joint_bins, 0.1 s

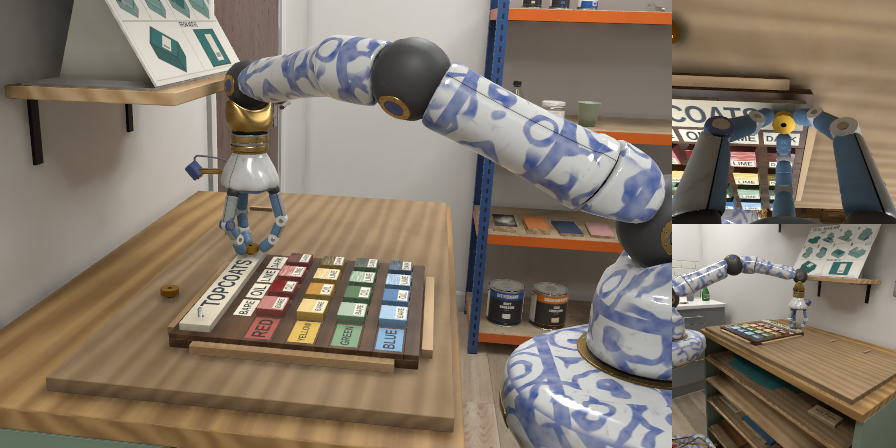R joints 0 60 -53 58 45 80 74, 613 -231 67, -1 1 -100, -47 -88 -1, 26, tips 0 -21 147, 17 11 147, -19 10 146. Torso joints 543. Base. Camera 339 812 418, 12 -95 -28, -99 -14 3

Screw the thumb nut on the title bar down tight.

131 125 137 127 120 126 85 56 128 127 128 128 128 128 128 128 128 128 128 128 128
